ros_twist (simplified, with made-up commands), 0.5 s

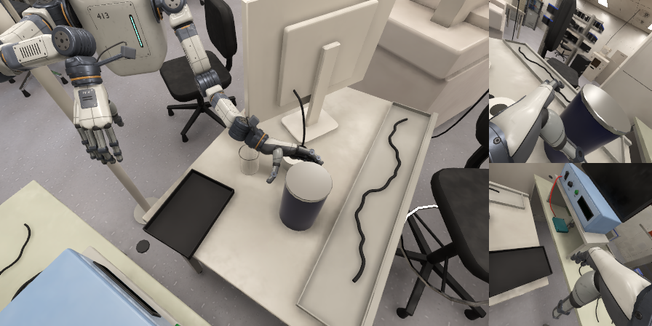R 522 2 309, 0 0 -100, 100 0 0, 96, tips 15 -12 123, 21 106 124, 4 106 125, -13 107 122, -28 104 102. L 629 452 151, 92 16 -37, 17 -99 0, 96, tips 15 36 106, 21 -129 107, 4 -130 108, -13 -131 105, -31 -124 84. Camera 993 237 779, -57 10 -81, 20 98 -3

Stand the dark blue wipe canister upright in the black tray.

right_twist: {linear: {x: 0.000, y: 0.000, z: 0.000}, angular: {x: 0.00, y: 0.00, z: 0.00}}
right_gripper: {position: 0.096}
right_thumb: {thumb_x: 0.000, thumb_y: 0.000, thumb_z: 0.000}
right_index: {index_x: 0.000, index_y: 0.000, index_z: 0.000}
right_middle: {middle_x: 0.000, middle_y: 0.000, middle_z: 0.000}
right_ring: {ring_x: 0.000, ring_y: 0.000, ring_z: 0.000}
right_little: {little_x: 0.000, little_y: 0.000, little_z: 0.000}
left_twist: {linear: {x: 0.085, y: 0.013, z: -0.017}, angular: {x: 0.00, y: 0.00, z: 0.00}}
left_gripper: {position: 0.096}
left_thumb: {thumb_x: 0.000, thumb_y: -0.003, thumb_z: 0.002}
left_index: {index_x: 0.000, index_y: 0.000, index_z: 0.001}
left_middle: {middle_x: 0.000, middle_y: -0.001, middle_z: 0.000}
left_ring: {ring_x: 0.000, ring_y: 0.004, ring_z: 0.002}
left_little: {little_x: 0.001, little_y: 0.005, little_z: 0.005}
